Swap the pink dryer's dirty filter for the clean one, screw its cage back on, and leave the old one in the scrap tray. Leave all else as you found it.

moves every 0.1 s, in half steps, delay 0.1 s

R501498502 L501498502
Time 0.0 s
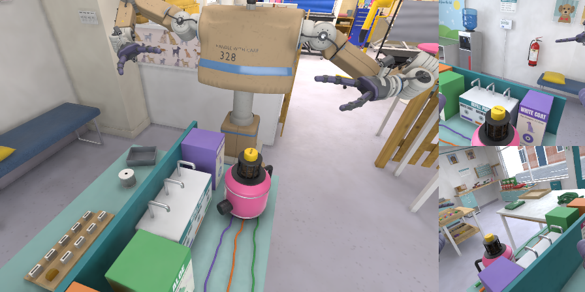C537 R433556448557507418422534448126t500426646i500574647e400517552 L578558396401507488487486598126t500575646i500426647e655574456

R501492502 L501492502
R501480502e500484500 L500480504e496486498
R500464504e499468498 L500464504e496470498
R500452504e500458500 L501452502e497458495
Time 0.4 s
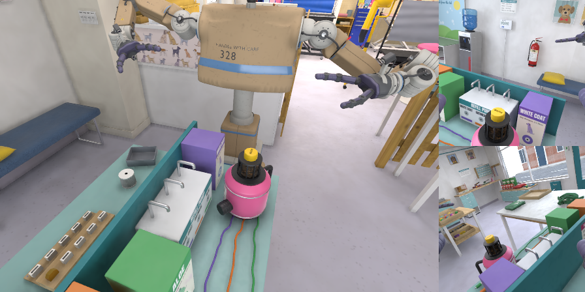C537 R433553448557507418422535448126t500426646i500574647e400516552 L578555396401507488487486598126t500575646i500426647e655573455

R501448502e501458502 L501448502e496458493
R501450502e501458502 L499450503e497458495
R499458503e500460500 L499456503e499460498
R499460503e499464498 L502460503e499462498
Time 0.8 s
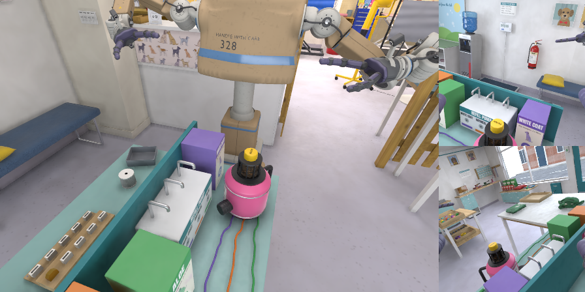C537 R433542448557507418422534448126t500426646i500574647e400506553 L578545396401507488487486598126t500575646i500426647e655563454

R502460503e499464498 L502460503e497464499
R502460503e497464499 L501460502e496464498
R501470502e495468496 L501470502e498464501
R501484502e494480494 L499484503e499478503
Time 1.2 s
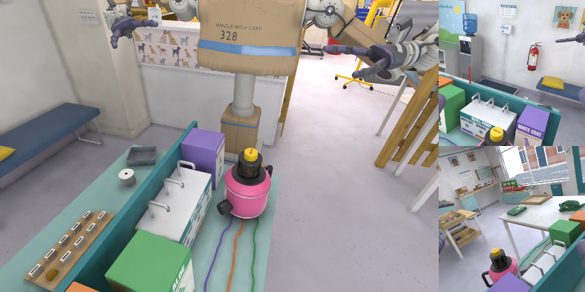C537 R433534448557507418422534448126t500426646i500574647e400497553 L578536396401507488487486598126t500575646i500426647e654555454

Le498494501
hold
hold
hold
L497500502485502495500t500497500i500504500
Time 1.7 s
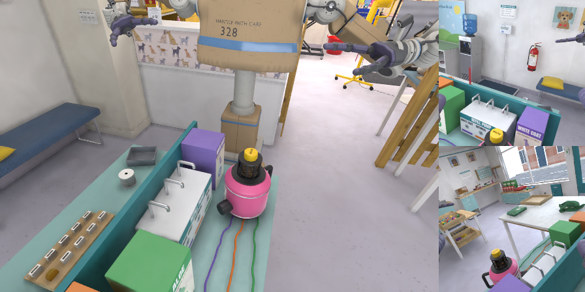C537 R433533448557507418422535448126t500426646i500574647e400495552 L578536396401507488487486598126t500575646i500426647e654552455

L491504501467504487500t500488500i500512500
R499496503 L485508498446506481500t500488500i500512500
L478514499429510475500t500490500i500511500
L476518498419516470500t500493500i500511500
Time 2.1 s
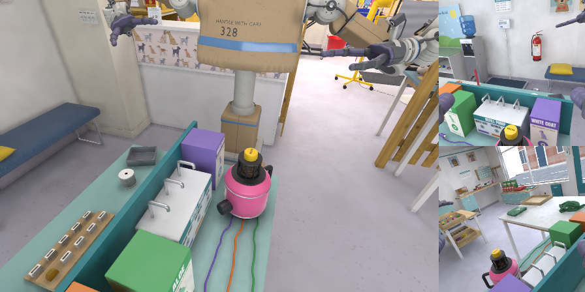C537 R433533448557507418422535448126t500426646i500574647e400494552 L577537395401512489489504599115t500566646i500435647e655549453

L473520498412520466500t500495500i500511500
L472518496415524467500t500495500i500511500
L472518496412528466500t500494500i500511500
L475518497415532467500t500493500i500511500
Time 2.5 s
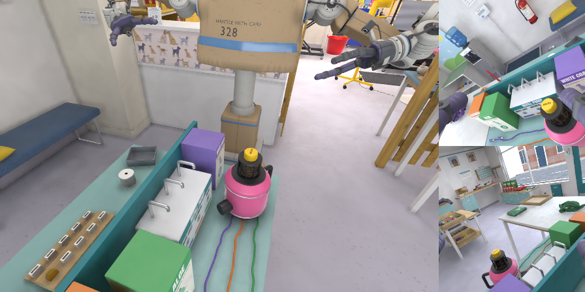C537 R433533448557507418422534448126t500426646i500574647e400494552 L570543394405530490514568572090t500556646i500450647e656541449

L473520498415536467500t500492500i500504500
L472520496418540468500t500492500i500505500
L472520496419546467500t500492500i500504500
L473518498425548468500t500492500e474470460
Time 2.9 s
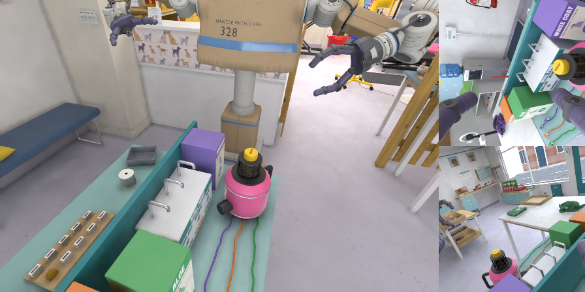C537 R433533448557507418422535448126t500426646i500574647e400494552 L564548392412547490546588511072t500546646i500458647e653536441

L473518498425550468500t500495499i500514498e478458464
L473520498428554469500i500501500e473460463
L470520497428560469500t500499500e467458461
L472520496430564470500e463458462
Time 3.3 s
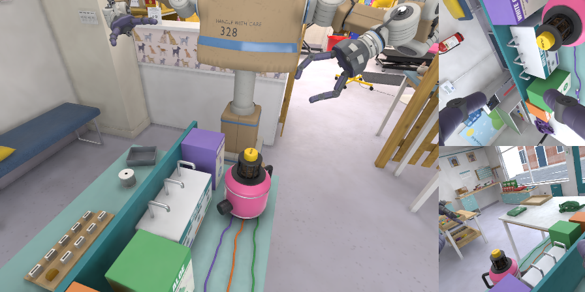C537 R433533448557507418422535448126t500426646i500574647e400494552 L558553391422562491556563446055t500539646i500468646e648528433

L472520496435564469500e458458462
L472520496438568470500e454456462
L473520498440570471500e453454468
Re499504498 L473520498445572470500e445456467
